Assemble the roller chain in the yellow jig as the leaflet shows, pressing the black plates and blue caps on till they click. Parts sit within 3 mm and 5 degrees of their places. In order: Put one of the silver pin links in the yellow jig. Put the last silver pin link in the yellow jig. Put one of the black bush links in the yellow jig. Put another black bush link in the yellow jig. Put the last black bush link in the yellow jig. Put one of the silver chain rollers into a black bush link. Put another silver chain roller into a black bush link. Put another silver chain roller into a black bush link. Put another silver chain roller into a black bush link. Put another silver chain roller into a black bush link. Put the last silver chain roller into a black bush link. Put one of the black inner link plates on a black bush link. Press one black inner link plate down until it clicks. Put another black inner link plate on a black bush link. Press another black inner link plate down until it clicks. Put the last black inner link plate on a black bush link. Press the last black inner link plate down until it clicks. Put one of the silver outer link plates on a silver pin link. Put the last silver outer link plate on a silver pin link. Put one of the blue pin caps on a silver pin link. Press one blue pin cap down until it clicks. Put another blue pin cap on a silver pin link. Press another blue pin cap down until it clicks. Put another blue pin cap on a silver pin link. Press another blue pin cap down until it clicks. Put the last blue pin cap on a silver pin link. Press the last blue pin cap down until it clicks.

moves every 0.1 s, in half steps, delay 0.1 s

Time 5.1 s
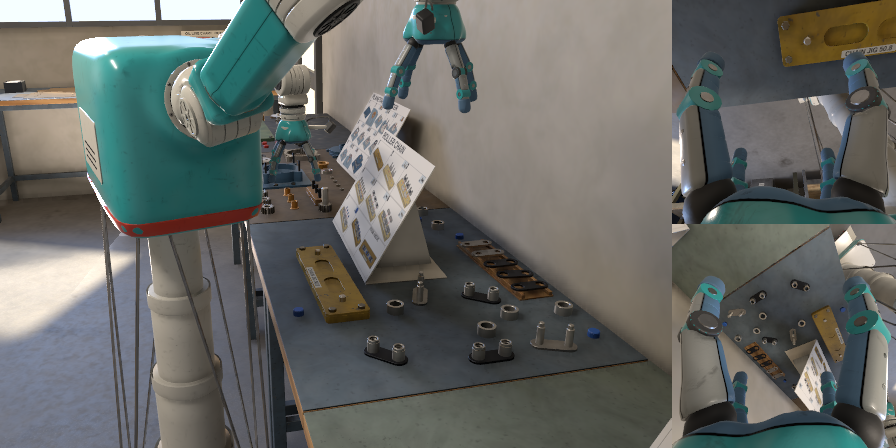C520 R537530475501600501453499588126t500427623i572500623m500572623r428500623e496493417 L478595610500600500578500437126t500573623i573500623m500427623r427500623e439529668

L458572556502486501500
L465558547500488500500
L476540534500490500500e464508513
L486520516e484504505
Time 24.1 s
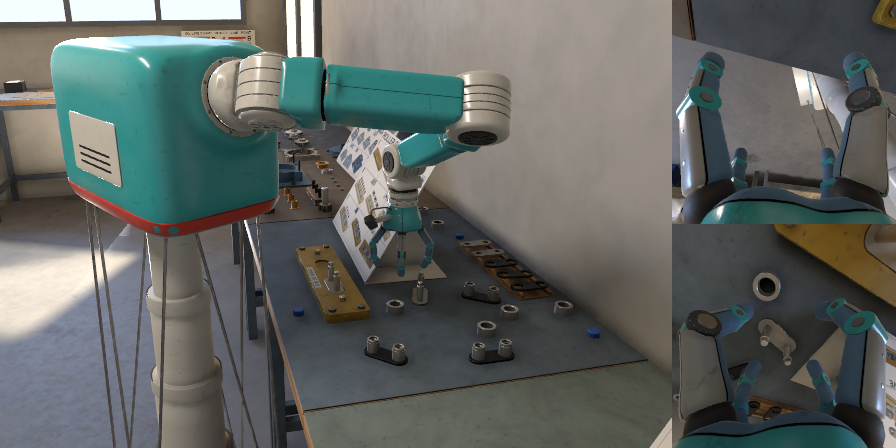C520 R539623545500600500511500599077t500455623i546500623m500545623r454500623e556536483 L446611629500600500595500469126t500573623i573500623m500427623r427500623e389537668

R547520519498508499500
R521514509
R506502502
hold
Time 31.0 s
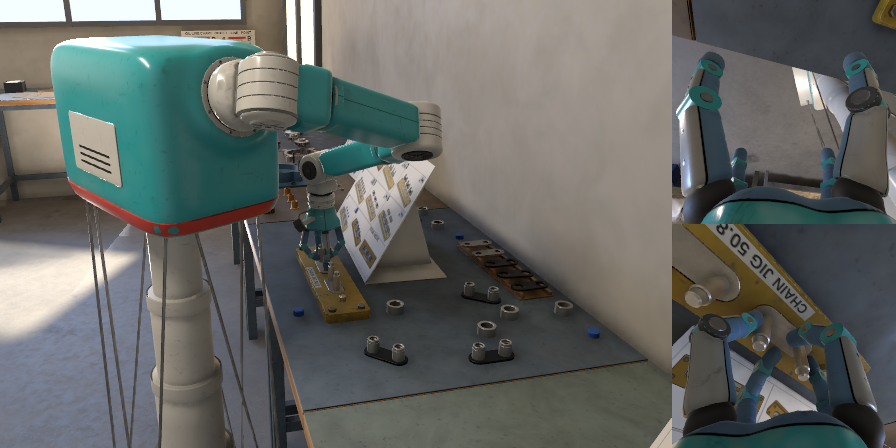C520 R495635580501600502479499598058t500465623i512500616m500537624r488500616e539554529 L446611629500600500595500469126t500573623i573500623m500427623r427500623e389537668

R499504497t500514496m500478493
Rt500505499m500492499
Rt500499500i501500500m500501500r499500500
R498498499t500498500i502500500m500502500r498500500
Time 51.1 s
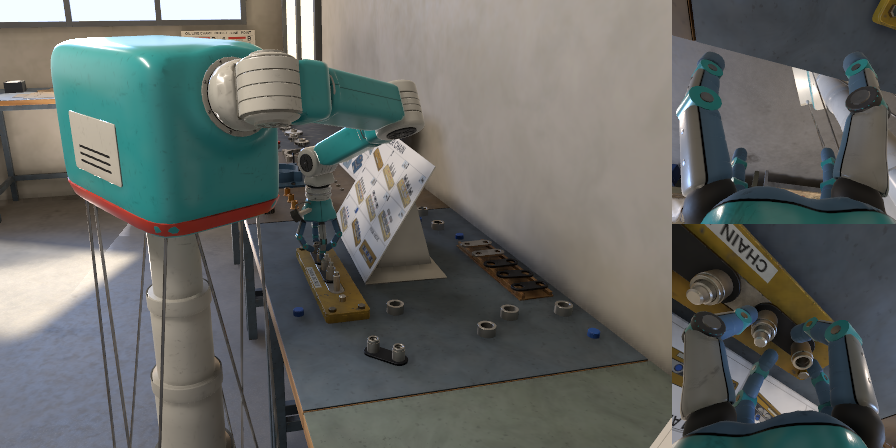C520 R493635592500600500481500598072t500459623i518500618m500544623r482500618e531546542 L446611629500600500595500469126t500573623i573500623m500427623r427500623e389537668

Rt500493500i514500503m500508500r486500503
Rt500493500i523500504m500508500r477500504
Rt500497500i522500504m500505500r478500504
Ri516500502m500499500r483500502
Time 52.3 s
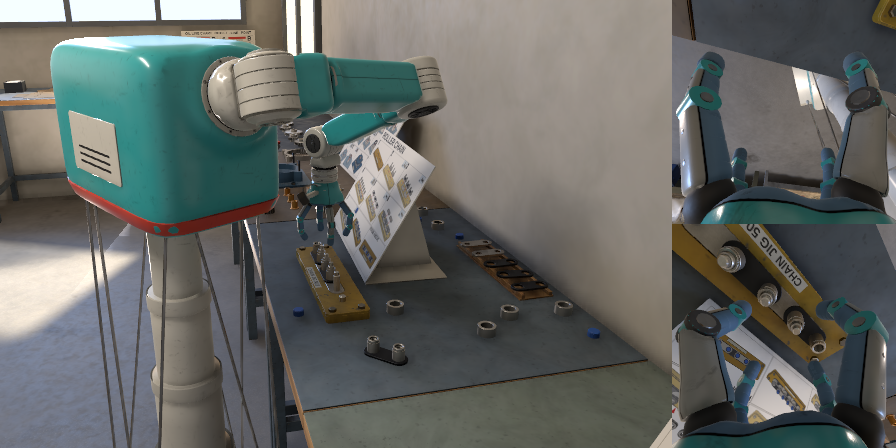C520 R498621580500600500475500597082t500453623i547500623m500547624r453500623e540535535 L446611629500600500595500469126t500573623i573500623m500427623r427500623e389537668

R538486396497484501500
R540484397497484501500
R545484398500482500500
R550486401500482500500
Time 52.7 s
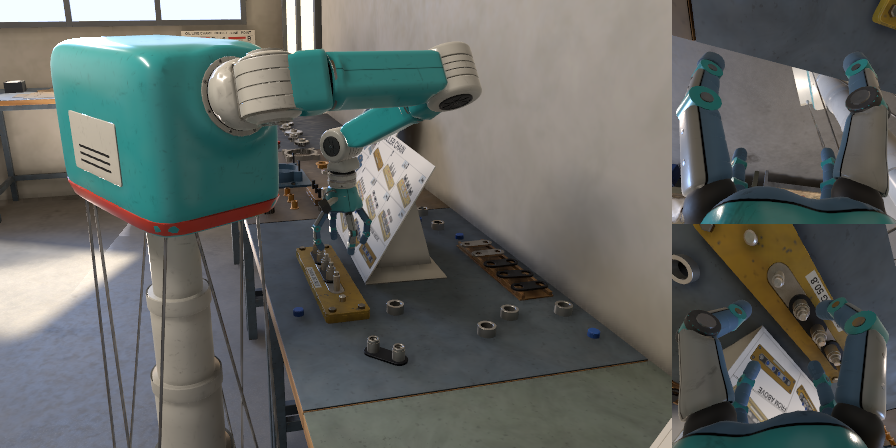C520 R507618558500600500463500593081t500453623i547500623m500547624r453500623e551528517 L446611629500600500595500469126t500573623i573500623m500427623r427500623e389537668

R555486404500484500500
R561486409500484500500e511460395
R566484412498484499500e502460390
R570484417498484499500e492466390
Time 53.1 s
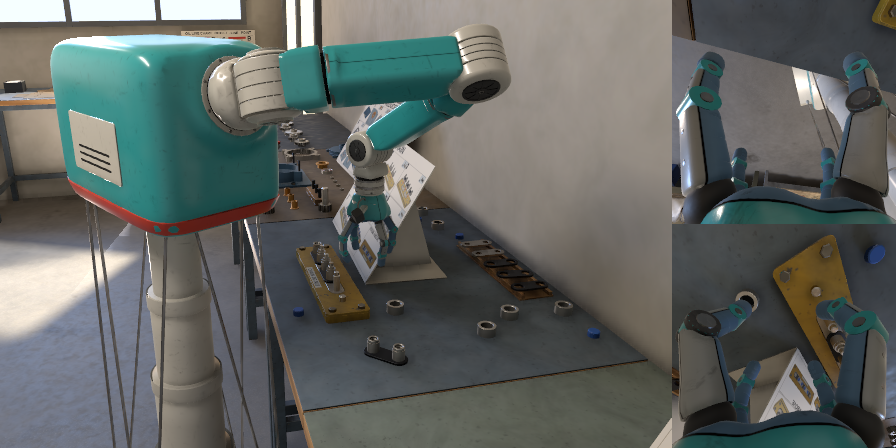C520 R521615537500600501451500587081t500453623i547500623m500547624r453500623e556521493 L446611628500600500595500469126t500573623i573500623m500427623r427500623e389536668

R574486419497484501500e484468392
R575484420500484500500e475470396
R577486418500482500500e469474401
R567488426500484500500
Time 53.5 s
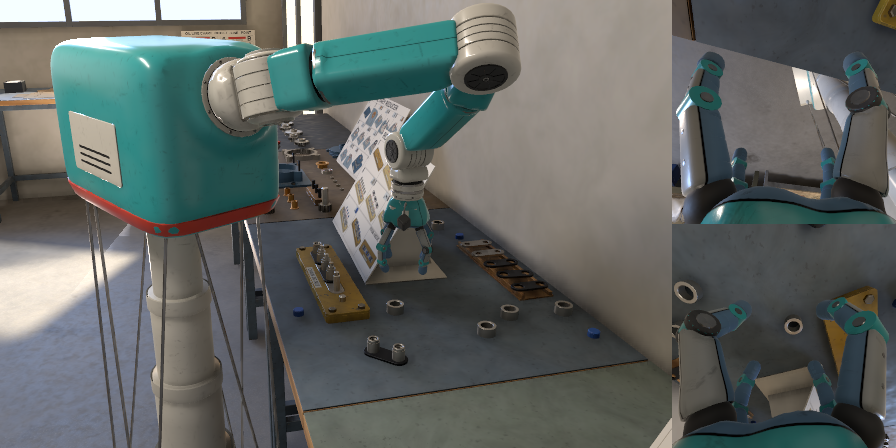C520 R537613520500600501441500581081t500453623i547500623m500547624r453500623e553514469 L446611629500600500595500469126t500573623i573500623m500427623r427500623e389537668

R555488440498488499500
R536490463498492499500
R514496485
R502498497
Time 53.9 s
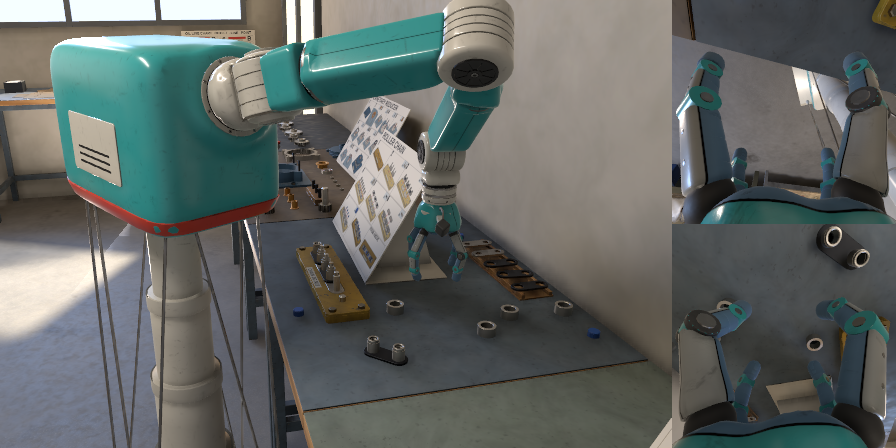C520 R548611509500600500435500576081t500453623i547500623m500547624r453500623e547511454 L446611628500600500595500469126t500573623i573500623m500427623r427500623e389537668

hold
hold
R498494499 L498494499
R498482499e497502486 L498482499e491508499
R500464500e494498477 L500464500e485506497
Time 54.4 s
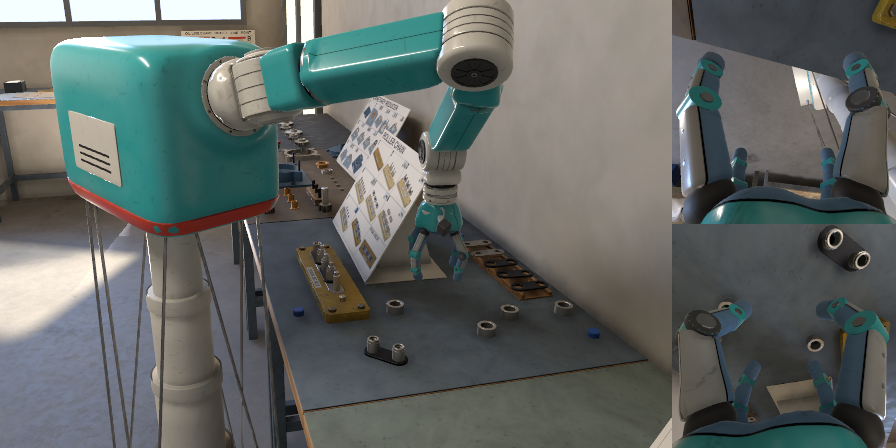C520 R548610509500600500435500576081t500453623i547500623m500547624r453500623e547511454 L446611629500600500595500469126t500573623i573500623m500427623r427500623e389536668

R498452499e493490474 L498452499e486496496
R498450499e494482480 L499450497e491484496
R498454499e496474488 L499454497e493480496
R500458500e497474491 L500458500e493480496
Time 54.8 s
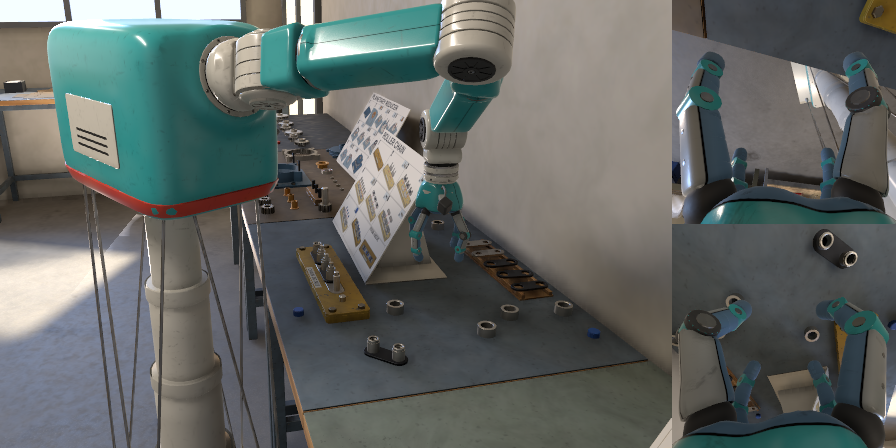C520 R548600509500600500435500576081t500453623i547500623m500547624r453500623e545509449 L446601628500600500595500469126t500573623i573500623m500427623r427500623e386535667

R500458500e497476491 L498458499e493480496
R498460499e498480489 L498460499e493482496
R498470499e498486492 L499468497e494488494
R498484499e500498493 Le494500494
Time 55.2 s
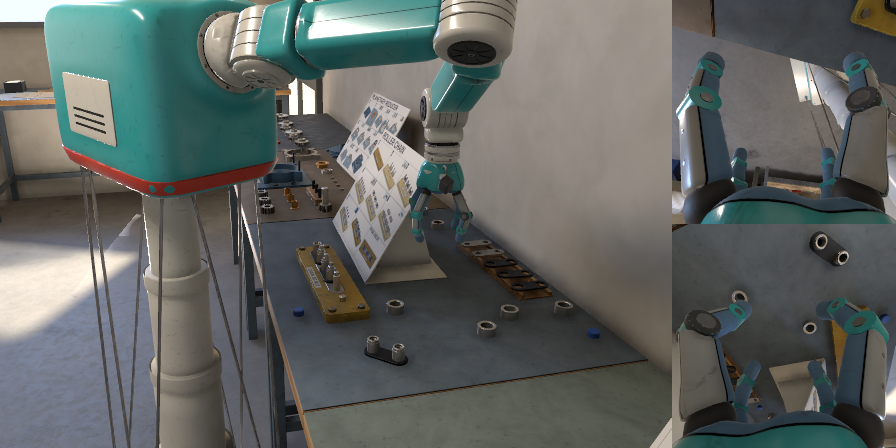C520 R548592509500600500435500576081t500453623i547500623m500547624r453500623e545503446 L446592628500600500595500469126t500573623i573500623m500427623r427500623e385531666

Re499506494 L500496500
hold
hold
hold
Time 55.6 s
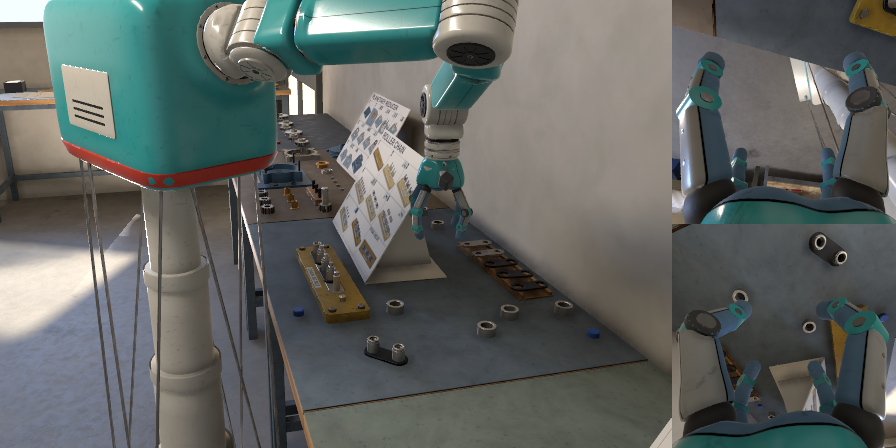C520 R548591510500600500435500576081t500453623i547500623m500547624r453500623e545503446 L446592628500600500595500469126t500573623i573500623m500427623r427500623e384531665

R484518487500494500500t500498500i503500500m500502500r497500500
R467544477500490500500
R453564465500486500500
R445574460500482500500
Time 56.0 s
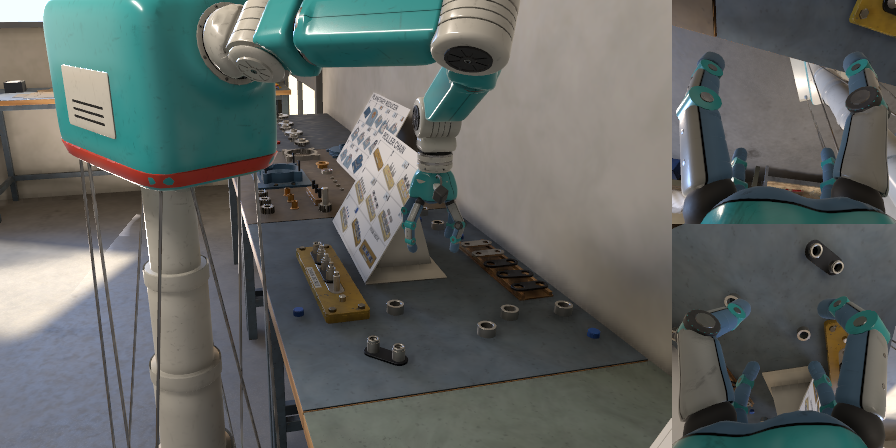C520 R544598506500600500431500573084t500451623i549500623m500549624r451500623e544505445 L446591628500600500595500469126t500573623i573500623m500427623r427500623e384531665

R442580458502482501500
R441580459502482501500
R439582458500482500500
R443580459500482500500
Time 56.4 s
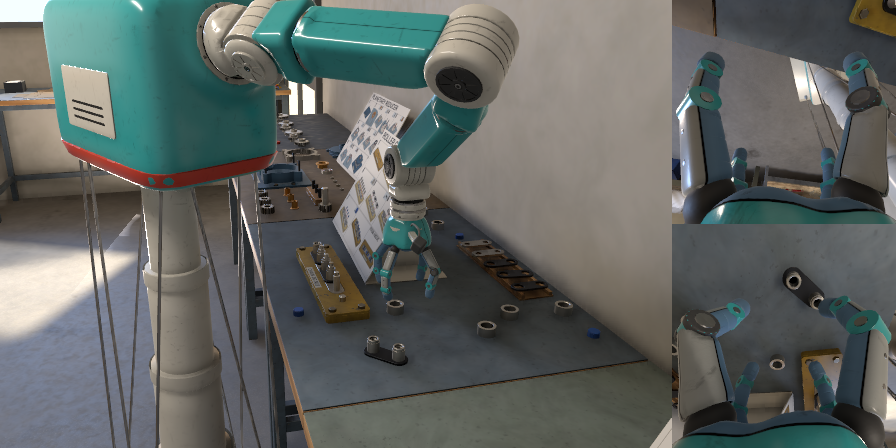C520 R531616497500600500422500562085t500451623i549500623m500549624r451500623e543514443 L446591628500600500595500469126t500573623i573500623m500427623r427500623e384531665

R457570467500486500500
R473554480500492500500
R487530491500496500500
hold
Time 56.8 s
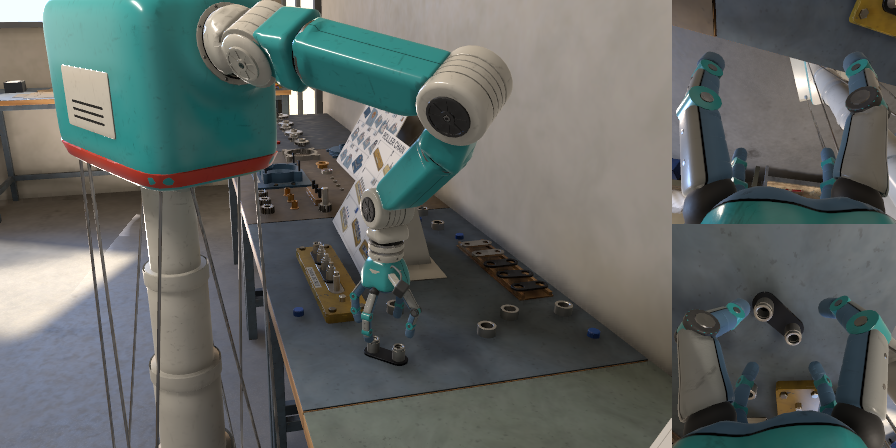C520 R523631491499600500417499555085t500451623i549500623m500549624r451500623e542525443 L446591628500600500595500469126t500573623i573500623m500427623r427500623e384531665

hold
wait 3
R503498499
hold
hold
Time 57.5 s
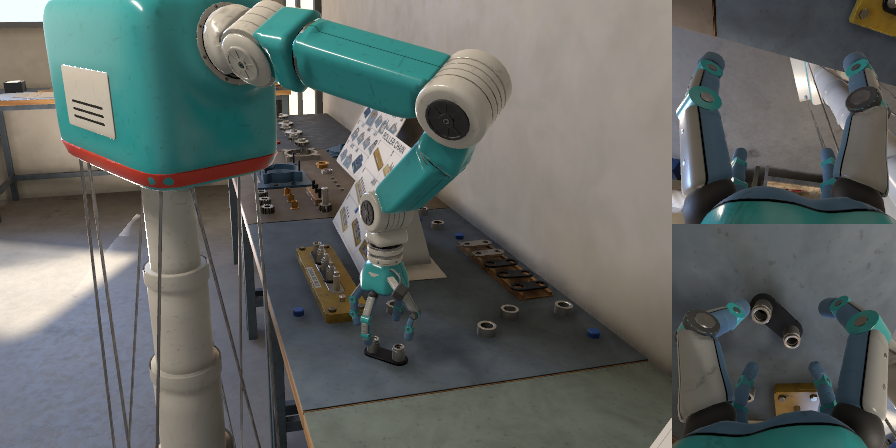C520 R524631491500600500417500555085t500451623i549500623m500549624r451500623e542526443 L446591628500600500595500469126t500573623i573500623m500427623r427500623e384531665

hold
R504514505
R507532507
R504540505
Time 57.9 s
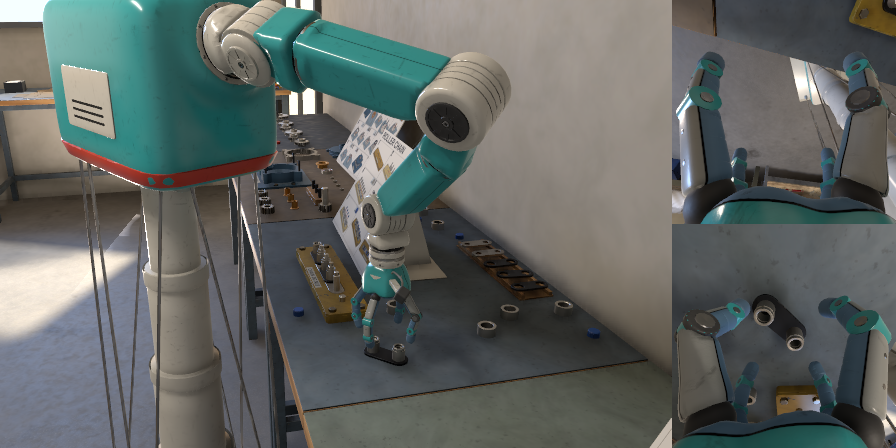C520 R524634492500600500417500555085t500451623i550500623m500549624r451500623e542527443 L446591628500600500595500469126t500573623i573500623m500427623r427500623e384531665

R502538501
R499524497
hold
hold
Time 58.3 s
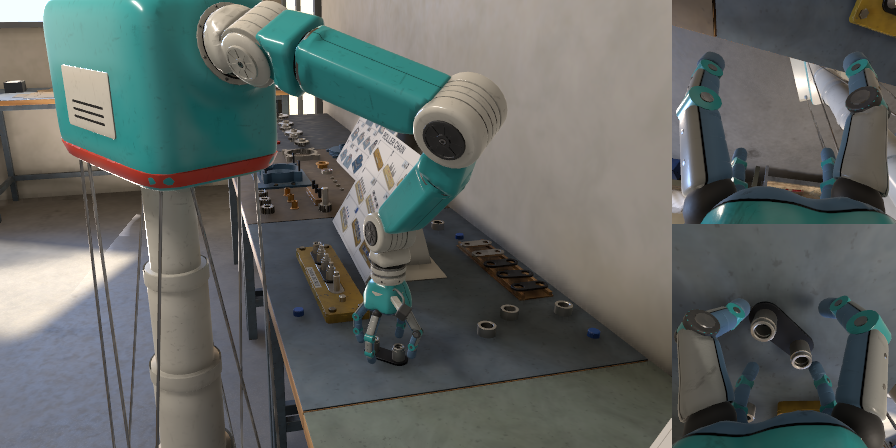C520 R525640492500600500417500555085t500451623i550500623m500549624r451500623e542534446 L446591628500600500595500469126t500573623i573500623m500427623r427500623e384531665

Rt500504500i496500500m500497500r504500500
Rt500512500i488500500m500489500r512500500
Rr512500500
Rt500512500i488500500m500489500r512500500
Rt500501499i495500500m500499499r505500500
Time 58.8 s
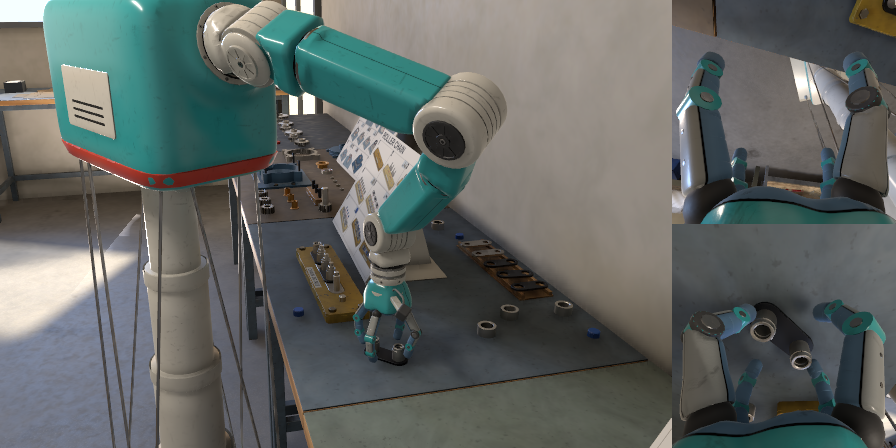C520 R525640492500600500417500555071t500459624i542500623m500543624r459500623e542534446 L446591628500600500595500469126t500573623i573500623m500427623r427500623e384531665

Rt500506499i494500499m500490498r506500499
Rt500511497i488500497m500482496r512500497
Rt500515496i483500495m500477494r517500495
Rt500515496
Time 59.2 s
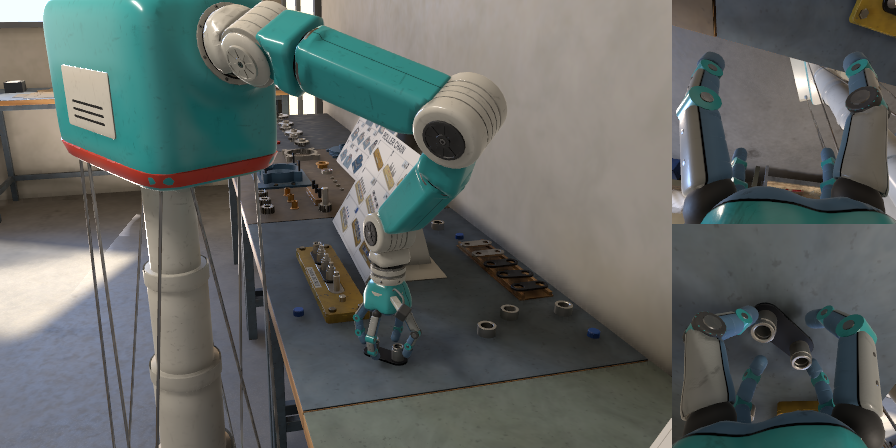C520 R525640492500600500417500555069t500460623i533500622m500542623r467500622e542534446 L446591628500600500595500469126t500573623i573500623m500427623r427500623e384531665

Rt500518496i489500497m500475494r511500497
hold
Rr503500500
hold
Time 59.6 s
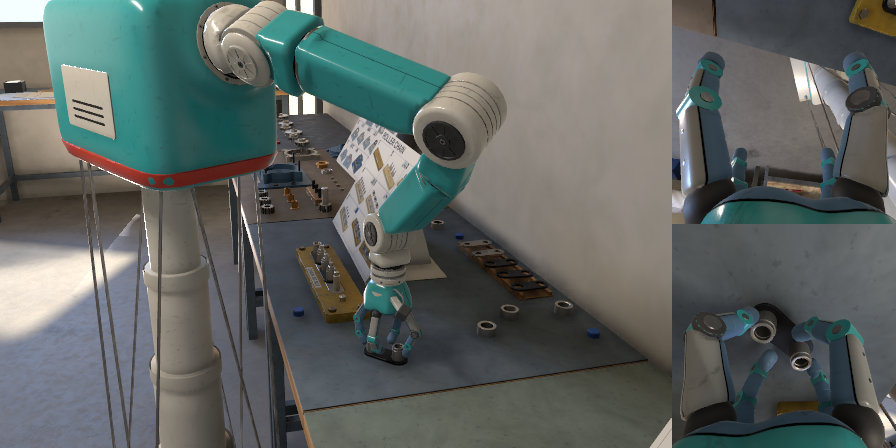C520 R525640492500600500417500555067t500461623i518500618m500541623r482500618e542534446 L446591628500600500595500469126t500573623i573500623m500427623r427500623e384531665

R500492500
R499470502498502499500
R497446508498504499500
R492438538501514498500
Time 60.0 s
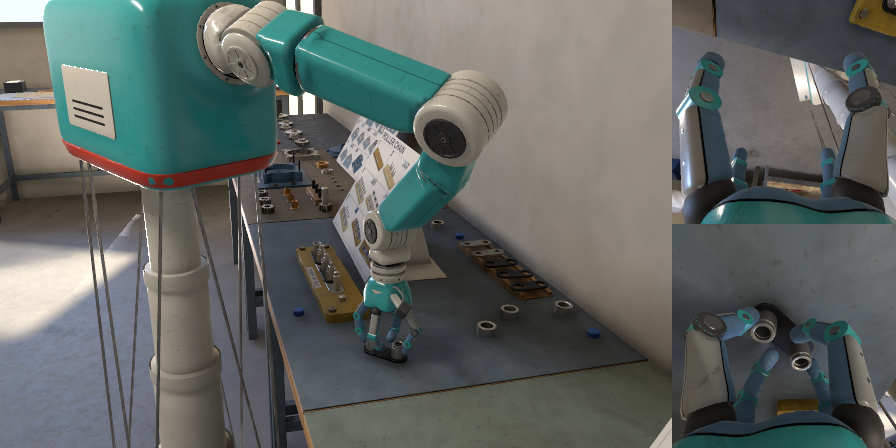C520 R525638492500600500417500556067t500461623i517500618m500542623r483500619e542532445 L446591628500600500595500469126t500573623i573500623m500427623r427500623e384531665

R484440573501526498500e518500531
R479448591500532500500
R479456596500534500500
R478462597500534500500
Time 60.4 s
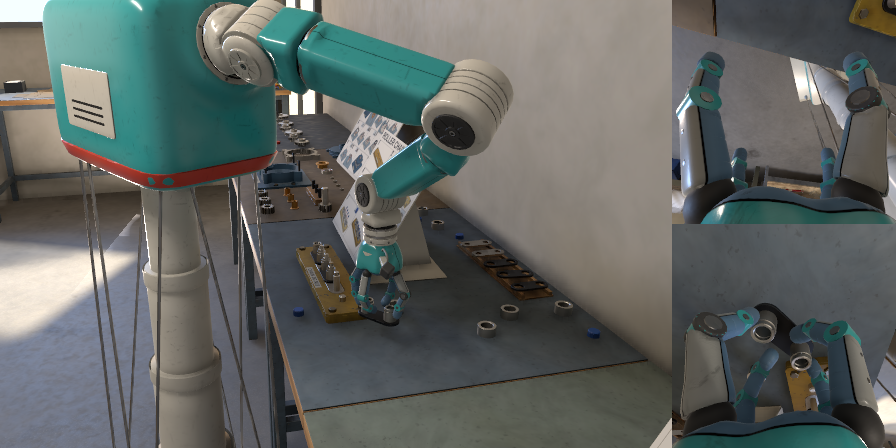C520 R522626506500600500427500569067t500461623i517500618m500542623r483500619e545531451 L446591628500600500595500469126t500573623i573500623m500427623r427500623e384531665

R475466601500534500500
R475480601500536500500
R473492601500538500500
R460496595500542500500
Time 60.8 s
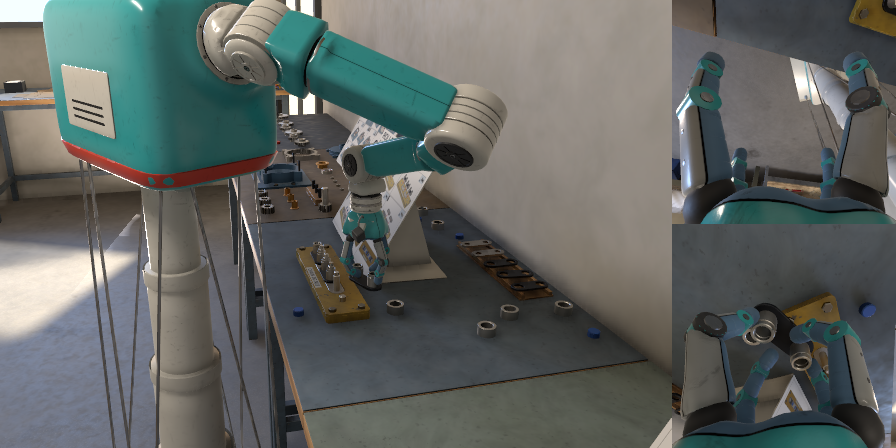C520 R516619527500600500448500585067t500461623i517500618m500542623r483500619e548541467 L446591628500600500595500469126t500573623i573500623m500427623r427500623e384531665

R448498581501544498500
R448510543501534498500
R458520506503520499500
R478514493502508501500
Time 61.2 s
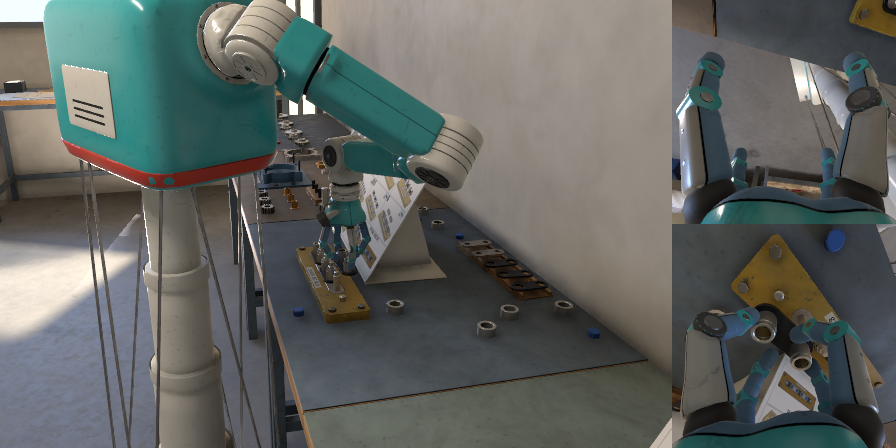C520 R506620544500600499475501597067t500461623i517500618m500542623r483500619e544554483 L446591629500600500595500469126t500573623i573500623m500427623r427500623e384531665

R492504495500502500500
R498498499
hold
hold
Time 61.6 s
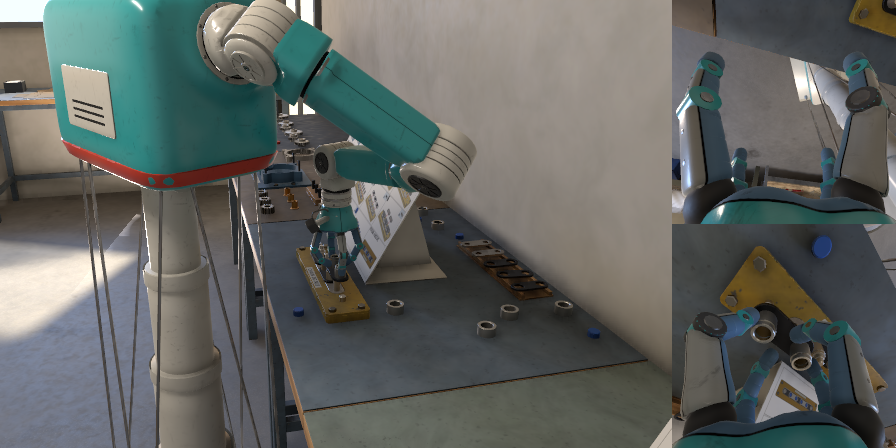C520 R504623543500600500479500598067t500461623i517500618m500542623r483500619e542556483 L446591628500600500595500469126t500573623i573500623m500427623r427500623e384531665

R504502498
R506510499500498500500
R504522500
R500528500
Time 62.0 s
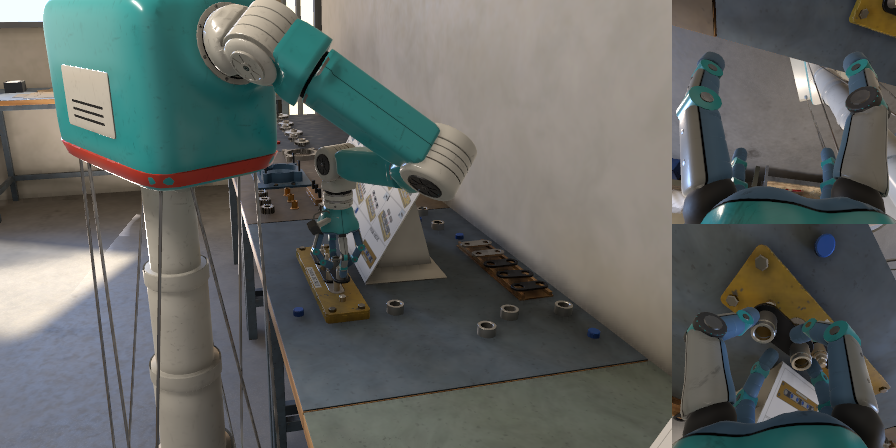C520 R504624543500600500478500598067t500461623i517500618m500542623r483500619e542556482 L446591628500600500595500469126t500573623i573500623m500427623r427500623e384531665

R498530499e493508503
R498528499
R498528499
R498526499
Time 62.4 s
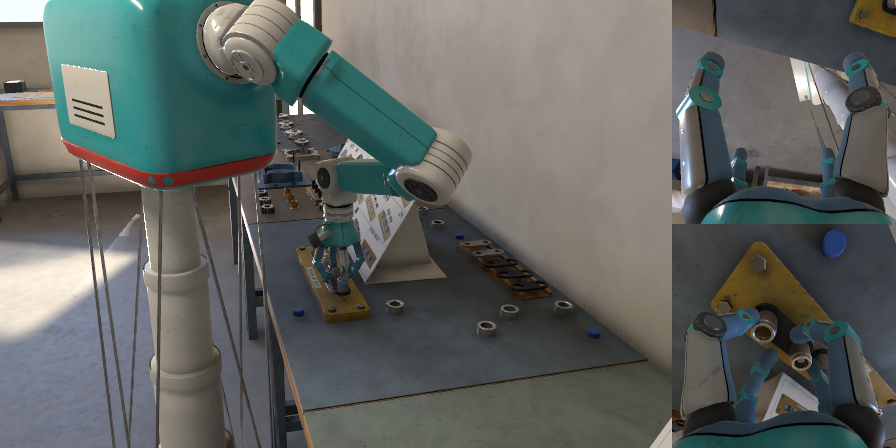C520 R505631543500600500478500598067t500461623i517500618m500542623r483500619e540558483 L446591628500600500595500469126t500573623i573500623m500427623r427500623e384531665

R498514499
hold
hold
Rt500513497i501500500m500480496
Rt500505499m500493499
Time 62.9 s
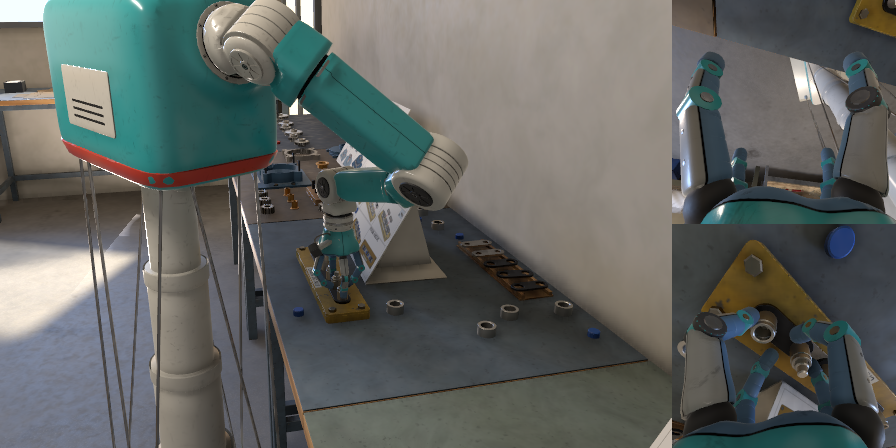C520 R505635543500600500478500598069t500460623i517500618m500542623r483500619e539560483 L446591628500600500595500469126t500573623i573500623m500427623r427500623e384531665

Rt500499500m500501500r499500500
Rt500498500i502500500m500502500r498500500
Rt500497500i503500500m500503500r496500500
Rt500496500i505500501m500504500r495500501
Rt500490500i523500504m500510500r477500504
Rt500494500i524500505m500508500r476500504
Rt500498500i522500504m500503500r478500503
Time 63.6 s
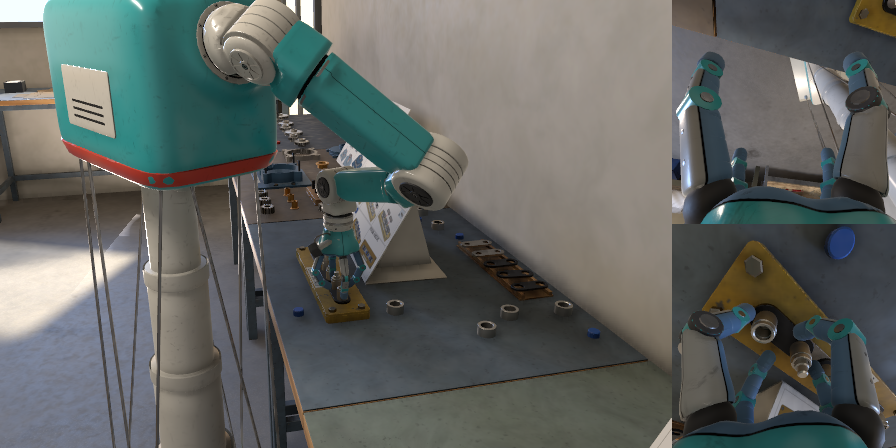C520 R505635543500600500478500598079t500455623i524500619m500547623r476500620e539560483 L446591628500600500595500469126t500573623i573500623m500427623r427500623e384531665

Rm500497500
R500494500i507500500m500495500r494500500
R500470500r497500500
R506446499m500498500r498500500
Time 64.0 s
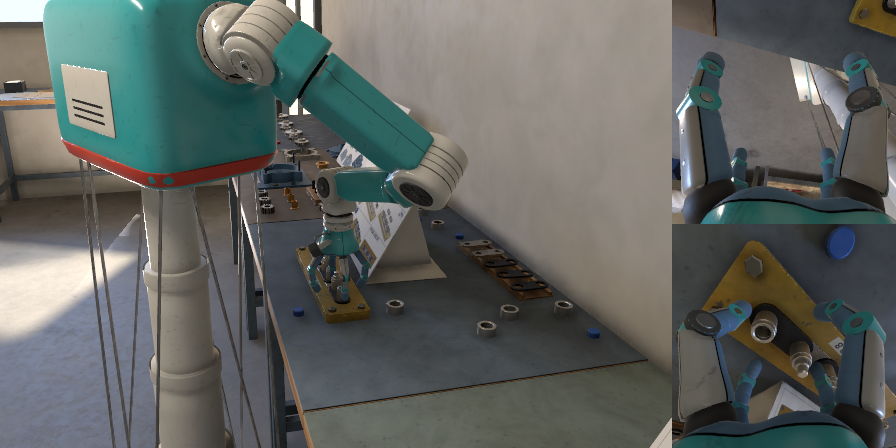C520 R505635543500600500478500598083t500453623i545500623m500549623r455500623e539560483 L446591628500600500595500469126t500573623i573500623m500427623r427500623e384531665

R533442493500508500500
R566450486500518500500t500504500i496500500m500496500r505500500
R590470479500526500500t500512500i488500500m500488500r512500500
R601490477500528500500i488500500r512500500
